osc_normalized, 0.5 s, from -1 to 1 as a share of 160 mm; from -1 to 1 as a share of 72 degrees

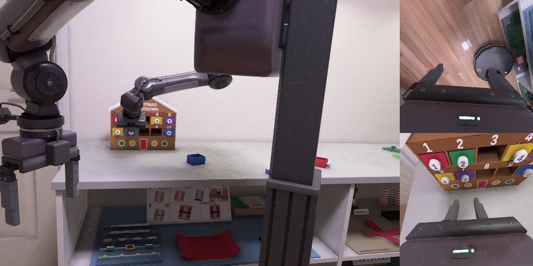R 581 -318 96, 40 -57 -71, -82 -57 -1, 35. L 270 388 132, 0 0 -100, 0 -100 0, 110. Base. Camera -155 755 372, 36 -91 -20, -92 -38 6

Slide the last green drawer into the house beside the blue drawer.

[-0.058, 0.090, -0.015, 0.000, 0.000, 0.000, 0.36, 0.001, 0.000, 0.000, 0.000, 0.000, 0.000, -1.00, 0.000, 0.000, 0.000]
